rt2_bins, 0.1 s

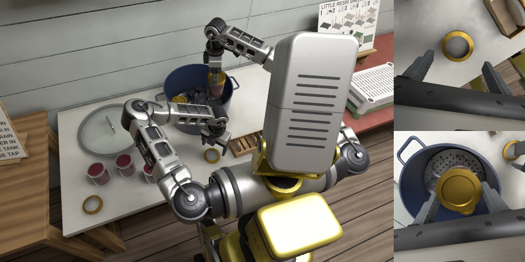R 553 -20 291, 0 -8 -100, -94 35 -3, 73. L 346 39 85, -1 0 -100, -76 -65 0, 88. Base. Camera -134 268 931, 56 -17 -81, -28 -96 2

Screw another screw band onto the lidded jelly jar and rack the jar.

0 128 128 114 128 128 128 103 128 128 128 128 128 128 51 128 128 128
